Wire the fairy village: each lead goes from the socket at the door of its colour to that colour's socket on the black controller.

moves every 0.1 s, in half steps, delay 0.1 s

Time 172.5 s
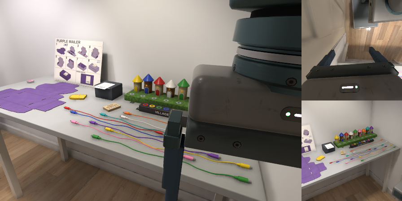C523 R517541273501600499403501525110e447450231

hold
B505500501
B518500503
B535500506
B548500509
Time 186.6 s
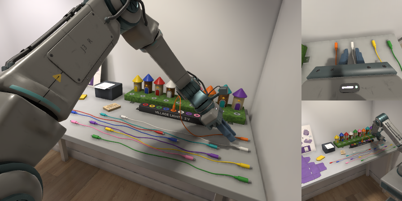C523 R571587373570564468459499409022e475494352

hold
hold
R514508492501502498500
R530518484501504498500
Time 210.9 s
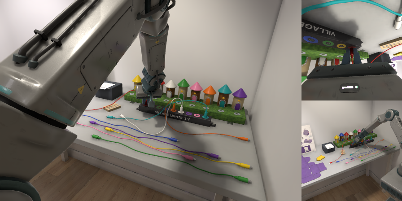C523 R493587442487577562402501479010e491485338

R501500498500500500511
hold
hold
hold
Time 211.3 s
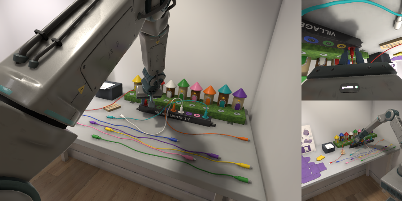C523 R493587442487577562402501479021e491485338

R500498500
R504482484
R507460466
R511446442488492498500
R511444427472482494500
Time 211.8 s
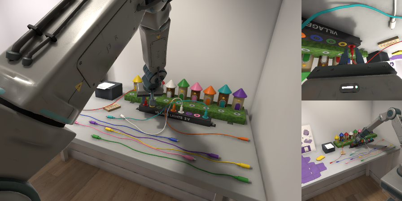C523 R494581436487578561403501478021e490479333

R509460426457472488500
R508478428451468483500
R513494432447468477500
R513498432445468475500
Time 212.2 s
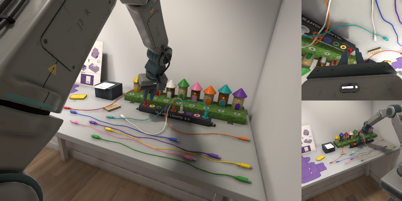C523 R497575420488596526410501456021e477473333

R513502432449466472500
R515504433449466470500
R517508434451466466500
R518508436454466463500
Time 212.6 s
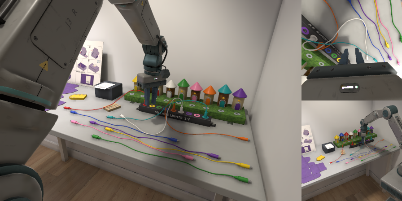C523 R499575408504600496421500439021e469475338

R520510437458466460500
R523510440458466458500
R523512445461466457500
R525514447464466454500
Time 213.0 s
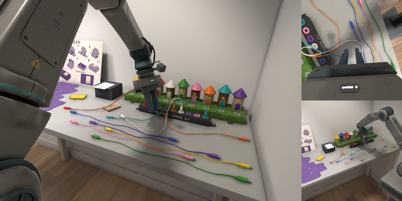C523 R504576397534590473437500422021e459477342

R526518450467466451500
R529522453470466450500
R531538458476474461500
R531550465486482475500
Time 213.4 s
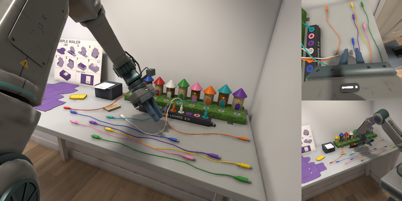C523 R509581387566568468456500410021e447481346

R525544475494492487500
R511522489498496495500
hold
R500500500
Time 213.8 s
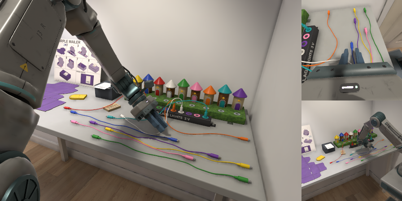C523 R512586384571563469459500409021e445484349

hold
hold
R510504495500500500494
R521508491
R531514486
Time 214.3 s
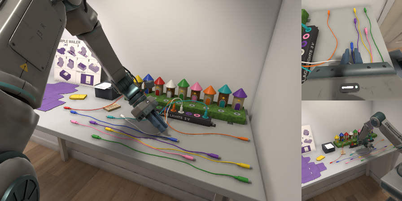C523 R514587384571564469459500409015e446485349

R534520485
R531526486
R524528488
R516526493
